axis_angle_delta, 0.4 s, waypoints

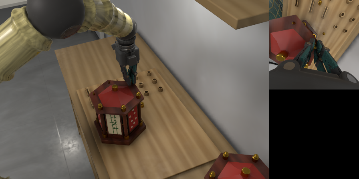R 780 -161 223, 0 -1 -100, 98 -17 0, 10. Base. Camera 274 -974 974, 41 64 -65, 81 -58 -5

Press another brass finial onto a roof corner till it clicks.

position: -0.1 -0.2 0.2; rotation: -0.10 1.00 0.00 0.6; gripper: 0.0
